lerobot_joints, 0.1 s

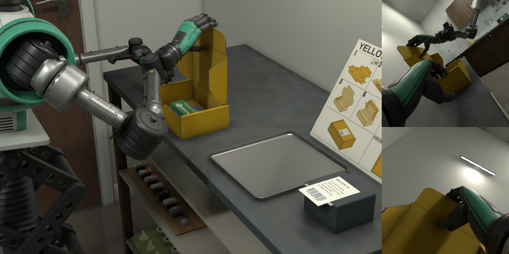R joints 53 32 -65 109 -50 -47 93, 597 18 1068, 89 30 -33, 31 11 94, 60, tips 15 10 125, 21 86 125, 4 84 125, -13 84 122, -28 87 109. L joints 32 32 -17 72 120 -85 -90, 495 151 878, 3 -73 -68, 0 68 -73, 56, tips 15 -12 125, 21 -81 125, 4 -84 126, -12 -83 122, -27 -84 109. Torso joints 250. Base. Camera -211 -1598 1679, 38 81 -45, 90 -44 -3
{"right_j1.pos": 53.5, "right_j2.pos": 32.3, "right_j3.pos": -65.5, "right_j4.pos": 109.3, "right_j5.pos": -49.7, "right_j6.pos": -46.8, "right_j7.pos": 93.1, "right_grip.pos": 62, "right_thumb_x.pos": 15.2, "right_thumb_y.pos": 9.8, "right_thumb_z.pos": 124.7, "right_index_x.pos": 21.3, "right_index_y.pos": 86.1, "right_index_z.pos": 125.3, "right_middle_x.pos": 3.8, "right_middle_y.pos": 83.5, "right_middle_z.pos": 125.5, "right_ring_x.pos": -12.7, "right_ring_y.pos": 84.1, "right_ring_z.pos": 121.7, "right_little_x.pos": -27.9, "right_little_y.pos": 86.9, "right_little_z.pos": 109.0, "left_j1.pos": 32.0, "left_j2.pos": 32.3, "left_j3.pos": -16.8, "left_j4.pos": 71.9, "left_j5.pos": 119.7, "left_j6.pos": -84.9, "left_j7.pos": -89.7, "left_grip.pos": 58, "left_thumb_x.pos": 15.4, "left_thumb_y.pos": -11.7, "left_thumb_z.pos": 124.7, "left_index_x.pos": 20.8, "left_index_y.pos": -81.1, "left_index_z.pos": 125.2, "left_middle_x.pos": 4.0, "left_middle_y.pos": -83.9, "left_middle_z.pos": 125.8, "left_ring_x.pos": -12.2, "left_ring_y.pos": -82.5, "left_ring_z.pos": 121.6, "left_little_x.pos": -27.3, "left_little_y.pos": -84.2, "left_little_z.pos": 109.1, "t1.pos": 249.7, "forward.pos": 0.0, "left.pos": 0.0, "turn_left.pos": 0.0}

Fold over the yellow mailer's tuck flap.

{"right_j1.pos": 50.8, "right_j2.pos": 29.2, "right_j3.pos": -66.9, "right_j4.pos": 101.6, "right_j5.pos": -73.4, "right_j6.pos": -47.9, "right_j7.pos": 110.9, "right_grip.pos": 61, "right_thumb_x.pos": 15.2, "right_thumb_y.pos": 10.1, "right_thumb_z.pos": 124.8, "right_index_x.pos": 21.3, "right_index_y.pos": 83.7, "right_index_z.pos": 125.5, "right_middle_x.pos": 3.8, "right_middle_y.pos": 83.6, "right_middle_z.pos": 125.5, "right_ring_x.pos": -12.6, "right_ring_y.pos": 84.2, "right_ring_z.pos": 121.7, "right_little_x.pos": -27.8, "right_little_y.pos": 86.9, "right_little_z.pos": 109.0, "left_j1.pos": 32.3, "left_j2.pos": 32.2, "left_j3.pos": -17.6, "left_j4.pos": 71.1, "left_j5.pos": 118.3, "left_j6.pos": -84.5, "left_j7.pos": -89.7, "left_grip.pos": 42, "left_thumb_x.pos": 15.5, "left_thumb_y.pos": -11.6, "left_thumb_z.pos": 124.7, "left_index_x.pos": 21.7, "left_index_y.pos": -75.6, "left_index_z.pos": 125.1, "left_middle_x.pos": 4.0, "left_middle_y.pos": -66.2, "left_middle_z.pos": 121.8, "left_ring_x.pos": -12.1, "left_ring_y.pos": -82.7, "left_ring_z.pos": 121.6, "left_little_x.pos": -27.4, "left_little_y.pos": -84.0, "left_little_z.pos": 109.0, "t1.pos": 249.2, "forward.pos": 0.0, "left.pos": 0.1, "turn_left.pos": 0.0}
